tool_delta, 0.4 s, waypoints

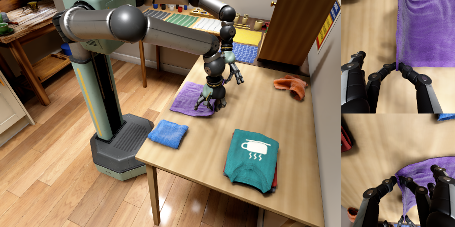R 198 633 687, 16 98 10, -90 10 42, 0, tips 0 -11 145, 23 78 145, 0 7 148, -23 77 145. L 285 633 900, 1 88 -48, -86 25 45, 0, tips 0 8 145, 23 -78 145, 0 -7 148, -23 -86 142. Base. Camera 1508, 0 70 72, 100 -1 0

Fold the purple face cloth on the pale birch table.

R498530478498500500499t500525487i500500500m500464475r500500500 L514525476498500499500t500476487i500500500m500536476r500500500 B500500500
